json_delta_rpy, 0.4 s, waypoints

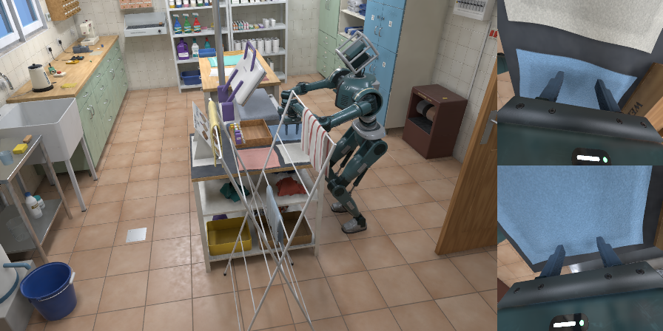R 455 -184 37, 1 -1 -100, 100 -4 1, 60. L 461 9 47, 2 0 -100, 100 -3 2, 59. Base. Camera 1034 2109 1134, -11 -84 -52, -99 15 -4

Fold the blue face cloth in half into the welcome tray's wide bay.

{"right": {"position": {"x": 0.4, "y": 0.0, "z": -20.6}, "rotation": {"roll": 0.0, "pitch": 1.1, "yaw": 0.0}}, "left": {"position": {"x": 0.2, "y": -0.1, "z": -22.0}, "rotation": {"roll": -0.4, "pitch": 0.7, "yaw": 0.0}}, "base": {"forward": 0.0, "left": -0.1, "turn_left": 0.0}}
